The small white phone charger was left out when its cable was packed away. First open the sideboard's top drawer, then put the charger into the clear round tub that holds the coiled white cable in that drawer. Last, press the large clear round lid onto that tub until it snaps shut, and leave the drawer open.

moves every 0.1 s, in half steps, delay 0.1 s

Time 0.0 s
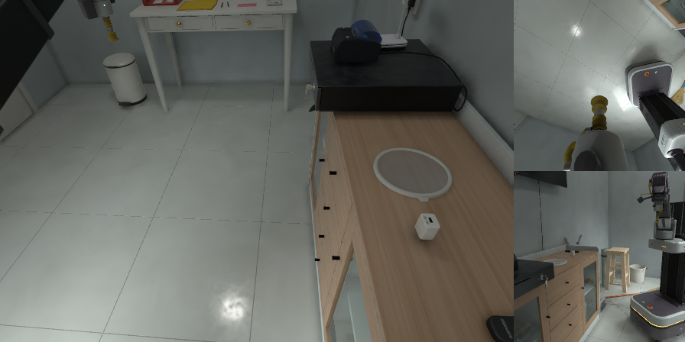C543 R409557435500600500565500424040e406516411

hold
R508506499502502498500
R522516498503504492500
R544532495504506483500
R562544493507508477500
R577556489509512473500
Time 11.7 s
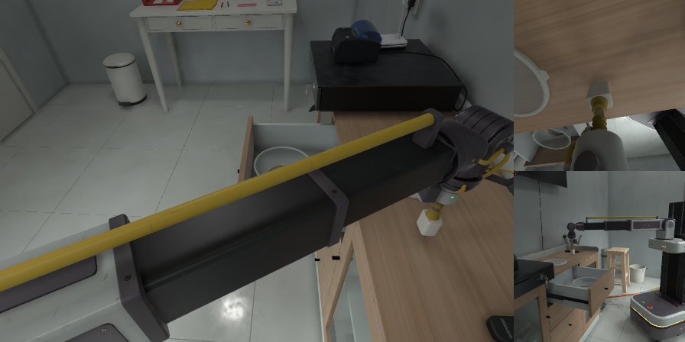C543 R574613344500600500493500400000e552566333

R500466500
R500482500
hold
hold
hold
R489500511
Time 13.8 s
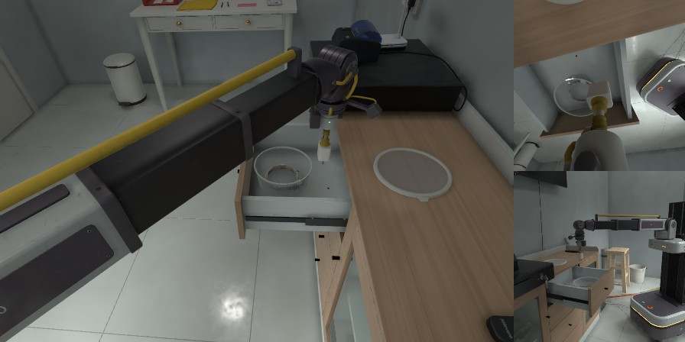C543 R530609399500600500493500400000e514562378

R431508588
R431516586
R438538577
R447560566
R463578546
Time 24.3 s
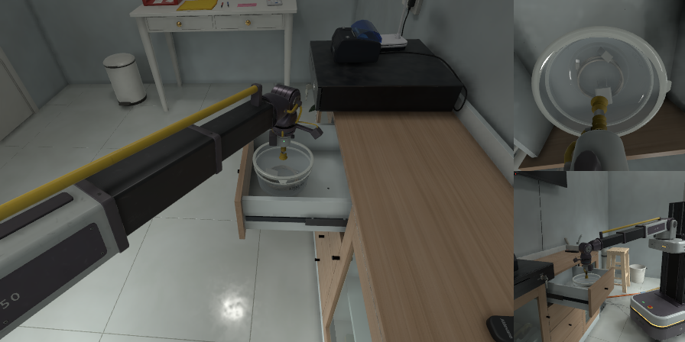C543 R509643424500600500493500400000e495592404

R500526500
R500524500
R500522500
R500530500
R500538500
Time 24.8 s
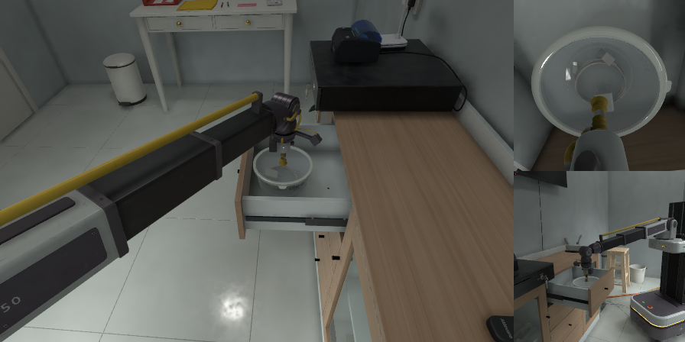C543 R509648424500600500493500400000e495597404

R500538500
R500536500
hold
hold
R500522500
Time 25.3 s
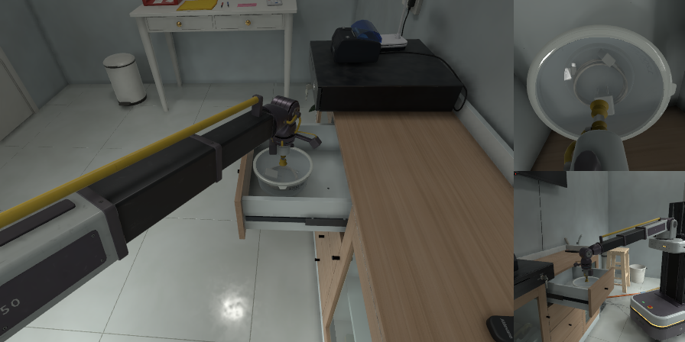C543 R509650424500600500493500400000e495599405

R500512500
R500500500
R500492500
R500490500
hold
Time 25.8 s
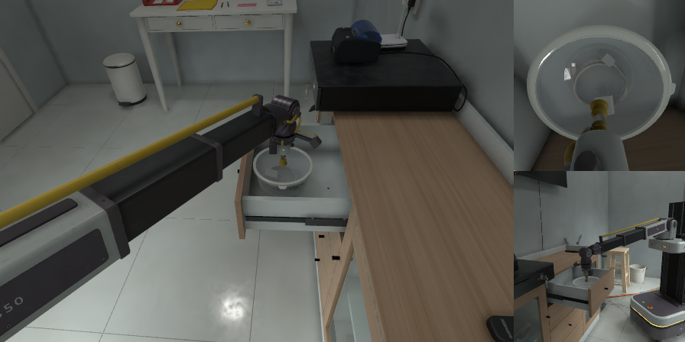C543 R509650424500600500493500400000e495598404

hold
hold
hold
R500504500
R500508500500500500530
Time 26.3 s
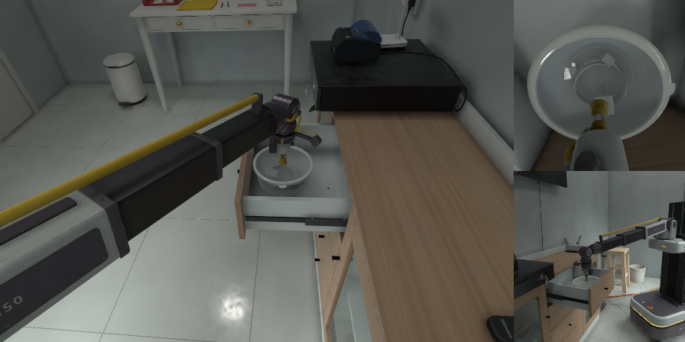C543 R509649424500600500493500400000e495597404

hold
hold
hold
R500502500
R500488500
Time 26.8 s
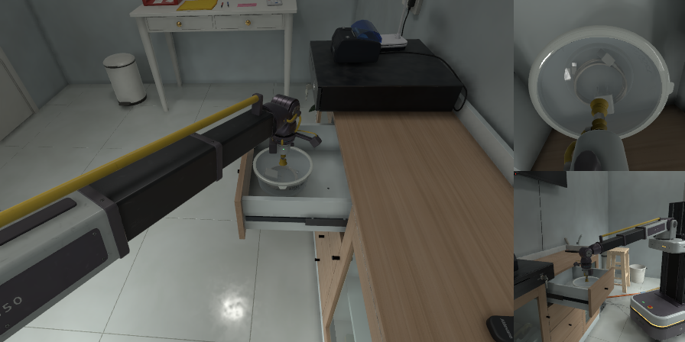C543 R509649424500600500493500400040e495597404

R498470500
R496440500
R490412501
R482392502
R476390503
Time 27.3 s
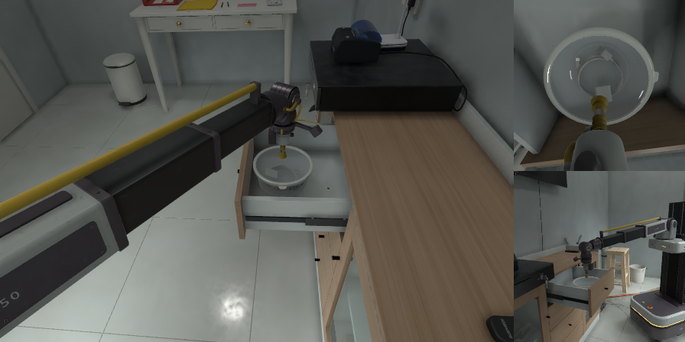C543 R508638425500600500493500400040e494587404

R474394501
R476402501
R482426500
R488448501
R494474501
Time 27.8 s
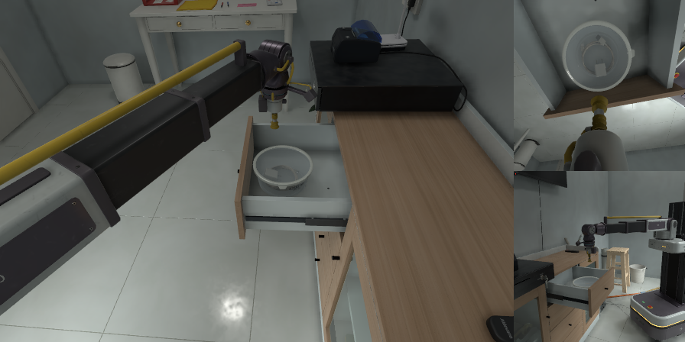C543 R502613425500600500493500400040e489565404

hold
hold
hold
hold
hold
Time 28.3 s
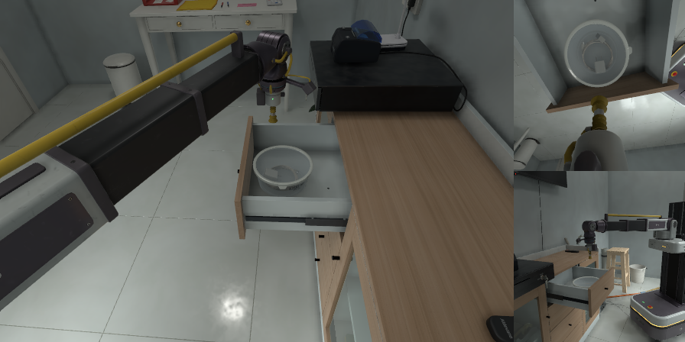C543 R502610425500600500493500400040e488562404

hold
hold
hold
hold
hold
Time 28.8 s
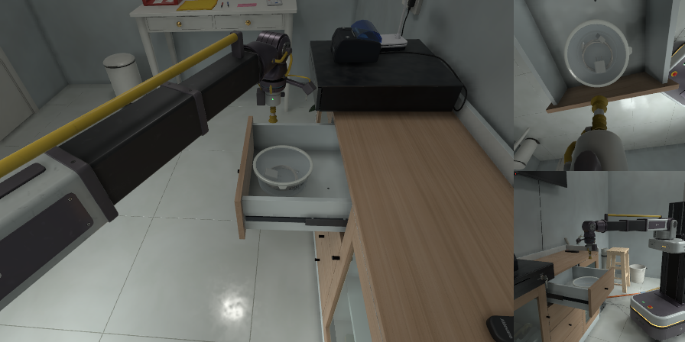C543 R502610425500600500493500400040e488563404

done
